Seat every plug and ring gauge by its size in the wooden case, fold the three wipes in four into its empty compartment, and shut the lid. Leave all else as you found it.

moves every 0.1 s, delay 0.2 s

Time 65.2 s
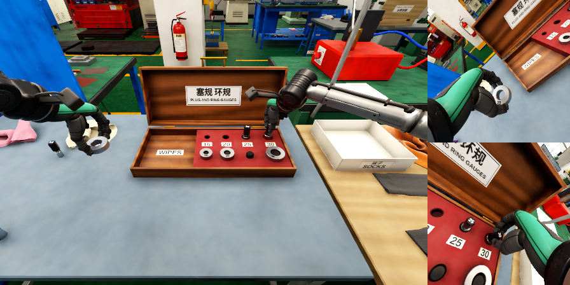C541 R549593373504600503507497600010t515534624i524561625m506558624r490543556l478542550e599541280 L429576335500600500487500401044t516484625i524425625m506425626r490458556l478458551e376535242 E500533

R500501499
R500500500
hold
hold
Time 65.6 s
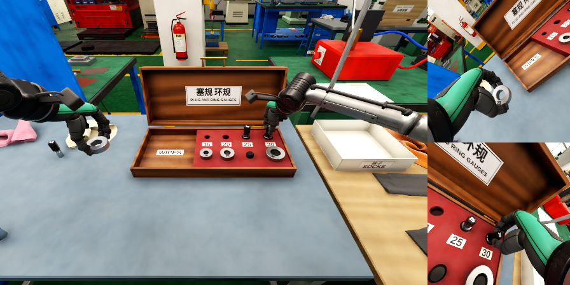C541 R549595373504600503507497600010t515534624i524561625m506558624r490543556l478542550e599542280 L429576335500600500487500401044t516484625i524425625m506425626r490458556l478458551e376535242 E500533

Rt501509497i498494498m500497499
Rt500499500i500499500m500499500
Ri500501500m500501500
R500500499t500499500i500502500m500502500
Rt500499500i500502500m500503500
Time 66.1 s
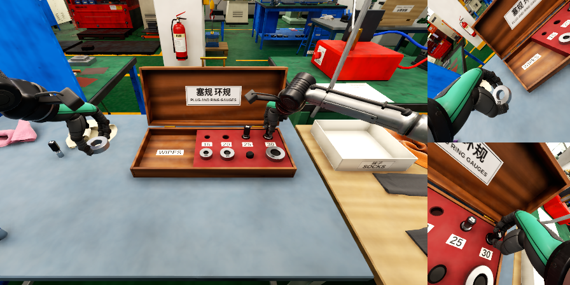C541 R549595373504600503507497600012t515533624i524561625m506558625r490543556l478542550e599542280 L429576335500600500487500401044t516484625i524425625m506425626r490458556l478458551e376535242 E500533

Rt500498500i500503500m500503500
Rt500493500i500507500m500511500r500500503l500499503
Rt500493500i500506500r500499503
Rm500506500r500498507l501498506
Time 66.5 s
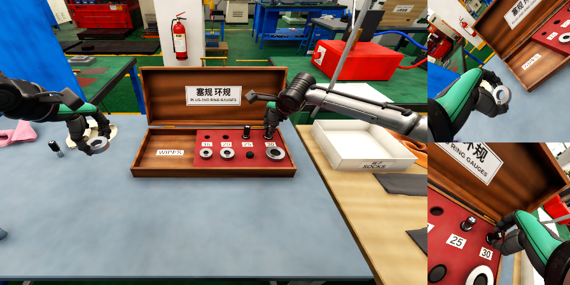C541 R549595373504600503507497600017t515531624i524564625m506561625r490543556l478542550e599542280 L429576335500600500487500401044t516484625i524425625m506425626r490458556l478458551e376535242 E500533

Rr500499504l501499503
hold
Rr500500502l500500502
hold
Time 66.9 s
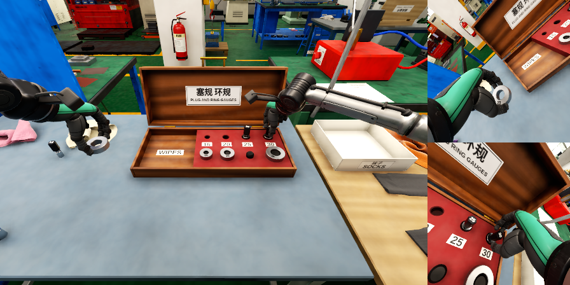C541 R549595373504600503507497600031t515524624i524570625m506570625r490541562l478540556e599542280 L429576335500600500487500401044t516484625i524425625m506425626r490458556l478458551e376535242 E500533

Rr500500502 Lt501477495i498512498m501511497
Rr500500502l500500502
R500499500t500499500
R500497500l501500501 L502499500
R500494500r500499501 L505499500
R500491499 L508499500
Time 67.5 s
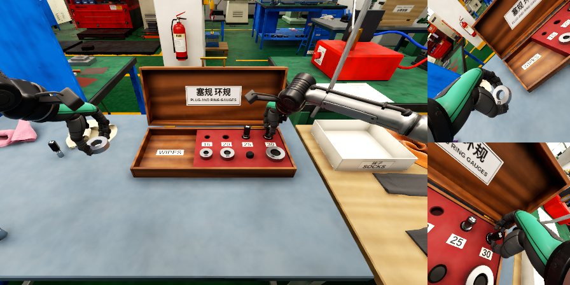C541 R549595373504600503507497600031t515524624i524570625m506570625r490541565l478539559e599542280 L429576335500600500487500401045t515484624i523426626m507425626r490458556l478458551e376535242 E500533

R500488499 L510499501
R500485500 L511499501
R501483499 L514499501500501500500
R502483497 L518499502
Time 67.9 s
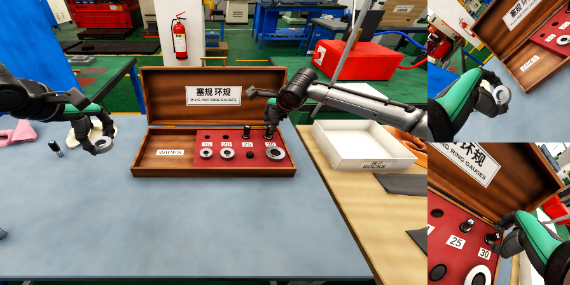C541 R549592373504600503507497600032t515523624i524570625m506570625r490540566l479540559e599541280 L432576335500600500487500401044t515484624i523426626m507425626r490458556l478458551e376536244 E500533

R505483494 L525500503500501500500
R508483491499499501500 L534500504500502500500e510499524
R512483488499498501500e514491489 L541500504500503500500
R515483484499498501500 L544499505500503500500
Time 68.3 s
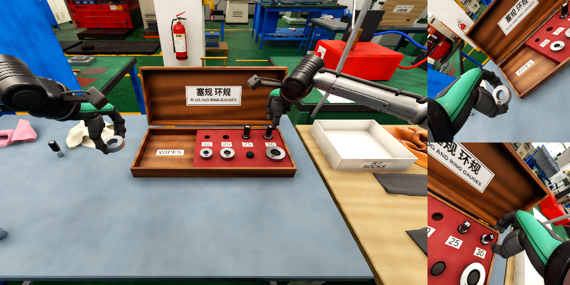C541 R550584372504600503507496600032t515523624i524570625m506570625r490540566l479540559e601538279 L440576336500600500485500401044t515484624i523426626m507425626r490458556l478458551e379536249 E500533

R516482482499498501500 L545500505500503500500
R517484480498498501500 L545501505500503500500
R517483480498498502500 L544500505501503500500
R518485481499498501500 L545500505501503500500
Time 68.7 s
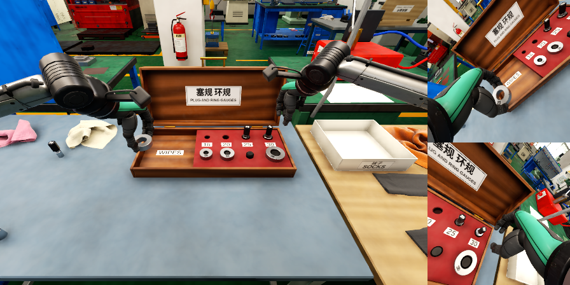C541 R556577366502600502505498600032t515523624i524570625m506570625r490540566l479540559e608535274 L459577339500600500481500402044t515484624i523426626m507425626r490458556l478458551e386536263 E500533

R519487481499499501500 L545500505500503500500
R520489480 L545500505500503500500e530499527
R521491479 L544500504500503500500e530498524
R521491480 L544500505501503499500e532499522
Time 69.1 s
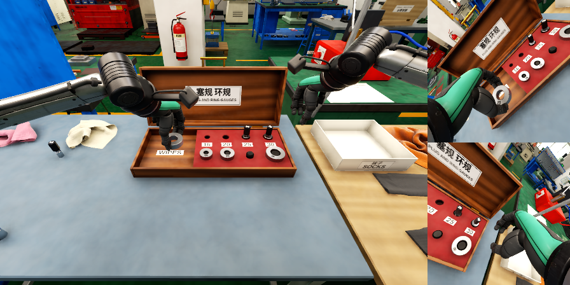C541 R564571357500600501502499600032t515523624i524570625m506570625r490540566l479540559e615534265 L478577341500600500477500403044t515484624i523426626m507425626r490458556l478458551e397538276 E500533

R521491480 L544500505501504499500e533500520
R522492480500501500500 L544501505500504500500t503477496m499511497e534500518
R522492480 L542502505500503500500e535500516
R522492480 L539502505501502500500e534500513
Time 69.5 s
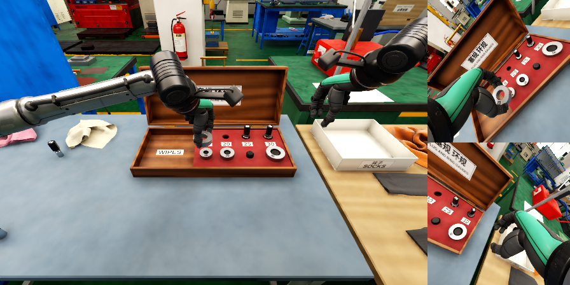C541 R573567348500600500502500600032t515523624i524570625m506570625r490540566l479540559e622533255 L498578343500600500472500404044t515484624i523426626m507425626r490458556l478458551e411537286 E500533

R521493479499501500500 L535503506501502499500e531501510
R521492480 L533504507500502499500
R519493482 L531504507500502500500
R517494484 L530504506501502500500
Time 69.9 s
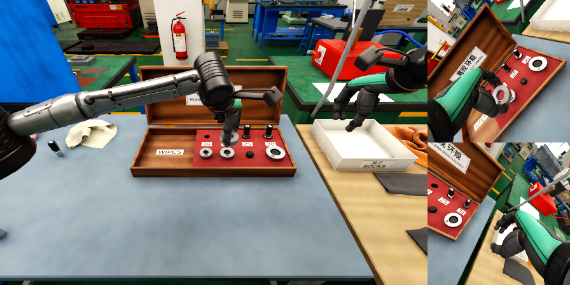C541 R582564339500600501504499600032t515523624i524570625m506570625r490540566l479540559e626532244 L515579345500600500468500405045t516484625i523425626m506425626r490458556l478458551e426537292 E500533

R513495487 L526503505501502500500
R508496491 L518502503
R504498496 L509501502500501499500t501477495
R501499499500501500500
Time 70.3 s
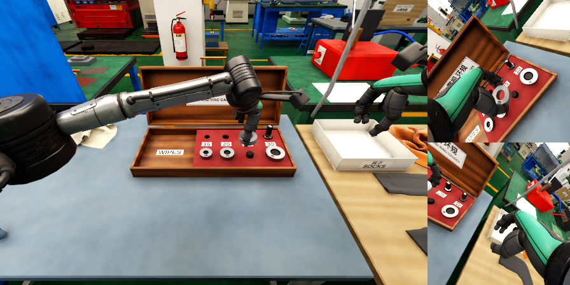C541 R590561332500600500504500600032t515523624i524570625m506570625r490540566l479540559e628532235 L528581348499600500465500406045t516484625i523425626m506425626r490458556l478458551e439538294 E500533

L500499500
hold
hold
hold
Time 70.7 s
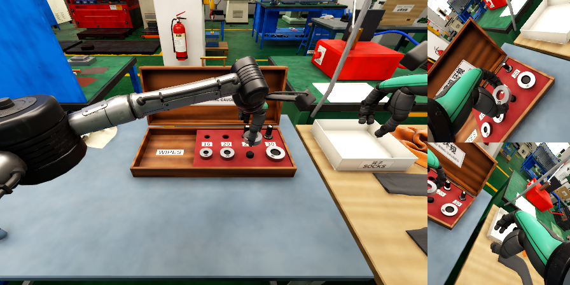C541 R591560331500600500505500600032t515523624i524570625m506570625r490540566l479540559e629532234 L530582349500600500464500407044t516484624i523425626m506425626r490458556l478458551e441539294 E500533

L500502500
L499505500
L500511500
L500516501
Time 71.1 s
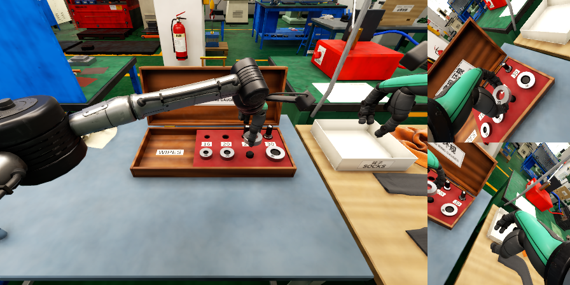C541 R591561331500600500505500600032t515523624i524570625m506570625r490540566l479540559e629532234 L531583349500600500464500407044t516484624i523425626m506425626r490458556l478458551e441539294 E500533

L500519501e501505500
L500519500500499500500
R500499499 L500516500
L500514500t500477496
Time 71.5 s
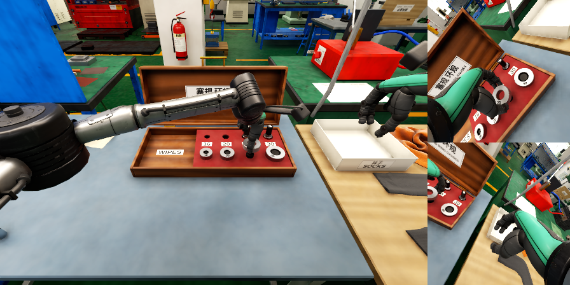C541 R591561331500600500505500600032t515523624i524570625m506570625r490540566l479540559e629532234 L531590349500600500464500407044t516484624i523425626m506425626r490458556l478458551e441542294 E500533

L500510500
L500508500
L500506500
L499505500
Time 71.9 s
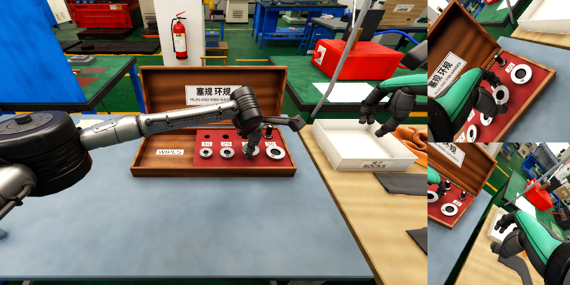C541 R591560331500600500505500600032t515523624i524570625m506570625r490540566l479540559e629532234 L531596349500600500465500406044t515485625i523426626m506425626r490458556l478458551e442544294 E500533

L499504500
L500502500
L500501500
hold
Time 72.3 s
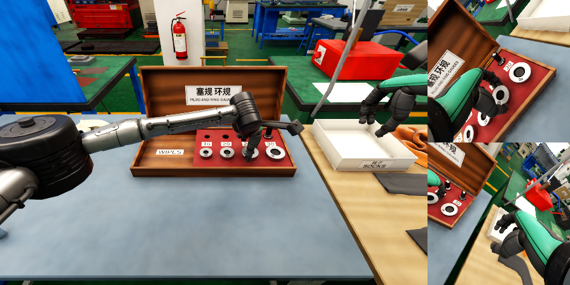C541 R591560331500600500505500600032t515523624i524570625m506570625r490540566l479540559e629532234 L531598349500600500465500406045t515485625i523426626m506425626r490458556l478458551e442546294 E500533

hold
Lt501488499i500505499m500506499
Lt499500500i500501500m500501500
Lt500501500i500499500m500499500
Lt500501500i500498500m500498500
Lt500501500i500498500m500498500
Lt500502500i500497500m500497500
Lt500503500i500495500m500496500r500500503l500501503
Lt500501500r500501504
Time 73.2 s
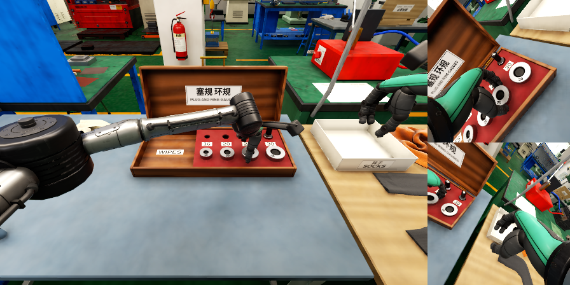C541 R591560331500600500505500600032t515523624i524570625m506570625r490540566l479540559e629532234 L531598349500600500465500406050t514488625i524423626m506422626r490458556l478458551e442546294 E500533

Lt500499500r501503504l501502506
Lr500501505
Lr500501505l500500503
Lr500499503l500500502
